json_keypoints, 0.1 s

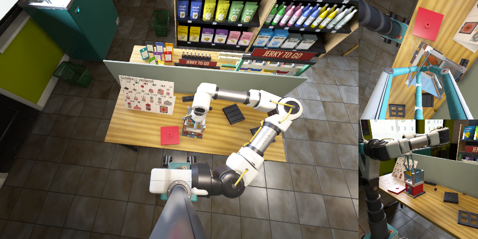R 357 -100 279, 0 -1 -100, 99 -15 0, 0, tips 0 -6 199, 4 4 199, -4 4 199. Base. Camera 59 -6 1125, 36 2 -93, 3 -100 0
{"arm": {"points": [357.1, -98.8, 398.8, 346.8, -98.7, 278.8, 366.6, -101.7, 278.8], "thumb": [0.0, -6.2, 198.5], "index": [3.5, 3.6, 198.5], "middle": [-3.9, 3.7, 198.8]}, "base": [0.0, 0.0, 0.000]}

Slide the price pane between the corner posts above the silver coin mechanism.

{"arm": {"points": [356.1, -99.1, 377.8, 325.0, -95.8, 257.8, 386.6, -105.1, 257.8], "thumb": [0.0, 21.1, 186.5], "index": [-26.4, -15.7, 180.6], "middle": [28.0, -16.3, 179.8]}}
